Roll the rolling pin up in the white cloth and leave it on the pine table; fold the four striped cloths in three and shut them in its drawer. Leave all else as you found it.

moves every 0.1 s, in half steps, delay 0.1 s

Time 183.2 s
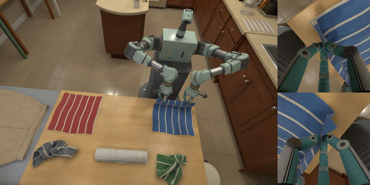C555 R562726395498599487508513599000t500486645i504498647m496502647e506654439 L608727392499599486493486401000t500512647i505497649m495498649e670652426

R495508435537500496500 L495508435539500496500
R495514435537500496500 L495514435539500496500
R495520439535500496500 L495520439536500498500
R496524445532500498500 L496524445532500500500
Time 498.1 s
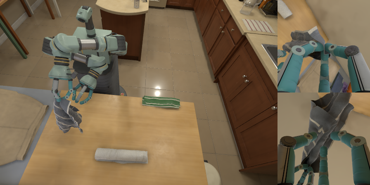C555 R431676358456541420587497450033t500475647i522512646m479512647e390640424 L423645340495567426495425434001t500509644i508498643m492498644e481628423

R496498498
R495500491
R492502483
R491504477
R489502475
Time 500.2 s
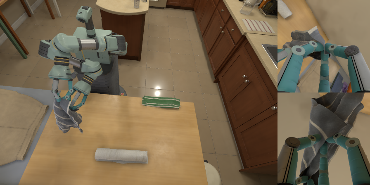C555 R424678349456541420587497450015t500483646i513508645m487507645e385643421 L423645340495567426495425434001t500509644i508498643m492498644e481629423

Ri502501501
hold
Rt500501499i498499499m502499499
R498498502t500505498i494496497m506497497
Rt500501500i499499500m501500500
R496498500t500506498i492495496m508496496
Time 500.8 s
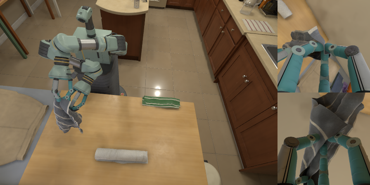C555 R424678349456541420587497450015t500484645i513508645m487508645e385643421 L423645340495567426495425434001t500509644i508498643m492498644e481629423

R496498500t500498502i502501502m498501502
R496498498t500502501i499500501m501499501
Rt500506497i492496496m507496496
Rt500518490i479488486m521488486
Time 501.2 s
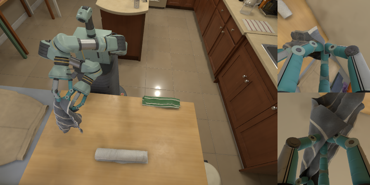C555 R424679349456541420587497450013t500485646i512507646m488507646e385644421 L423645340495567426495425434001t500509644i508498643m492498644e481629423

R498498502t500523486i472484478m527484478
Rt500519489i477487482m523487482
Rt500518489i478487482
hold
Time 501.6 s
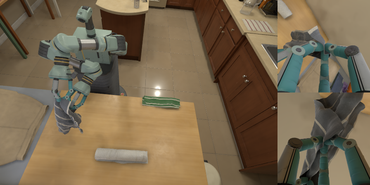C555 R424679348456541420587497450000t500491643i506504643m494505643e385644421 L423645340495567426495425434001t500509644i508498643m492498644e481629423

hold
hold
hold
hold
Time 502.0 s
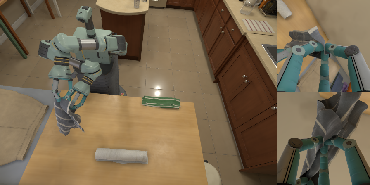C555 R424679348456541420587497450000t500491643i506504643m494505643e385644421 L423645340495567426495425434001t500509644i508498643m492498644e481629423

hold
R498498504
R493496505502496502500 L500496504502500500500
R489496509505490507500 L502496504
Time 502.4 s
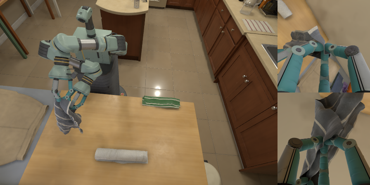C555 R423679348456541420587497451000t500491643i506504643m494505643e384644421 L423645340495567426495425433001t500509644i508498643m492498644e481629423

R483492512511482513500 L506496505504500500500
R476492515516476518500 L508498505504500498500
R472488517518472520500 L509498507506500499500
R472488517518468522500 L511498507506500499500
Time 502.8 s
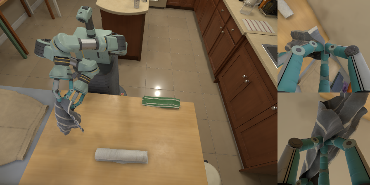C555 R421678350461543418592508460000t500491643i506504643m494505643e378642421 L425645340495568427495427432001t500509644i508498643m492498644e481628423

R472486517518468522500 L511496509
R472486517520468522500 L513496510506500501500
R472486517520468522500e442482512 L513498510506500499500
R474484517520468522500e446476518 L513498511506500499500
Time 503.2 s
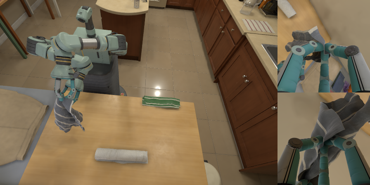C555 R417677352470547417595522478000t500491643i506504643m494505643e368639423 L426645341495571430495429429001t500509644i508498643m492498644e482628423

R474484515520468522500e449476520 L513498511506500499500
R476484515520468522500 L515498514506500501500
R476482515520468522500i478486482 L515498514506500501500
R478482516520468522500 L515496514506500501500
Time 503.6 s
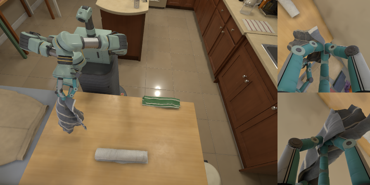C555 R413675354478553418594535498000t500491643i506504643m494505643e360635426 L429645343495573432495432427001t500509644i508498643m492498644e483627424

R480480516520468522500 L515498514506500499500
R480480516520468522500t500518489 L515498514506500499500
R480480514518468522500 L517498514506500499500
R482480514518468522500 L517498514506500499500
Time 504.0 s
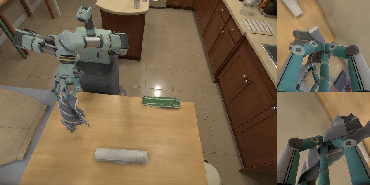C555 R410672356485558420588544515000t500491643i506504643m494505643e355634428 L431645344495575434495434425001t500509644i508498643m492498644e484627424

R483480512520468522500 L516498516506500499500
R485478512520468522500 L516500516508500499500
R485476512520468522500 L518500518508500499500
R485476512518468522500m522486482 L518502518510500499500
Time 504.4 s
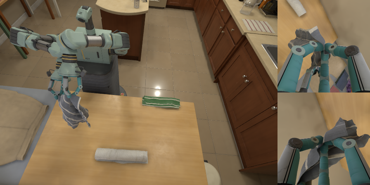C555 R408670358491565424578552535000t500491643i505504643m494505643e349633430 L433646346496578437494437423001t500509644i508498643m492498644e486626425

R485474512518468522500 L520502518510500499500
R485474512520468522500 L520504520
R487472513520468522500 L520506522508500501500
R487470513520468522500 L521508525508500501500
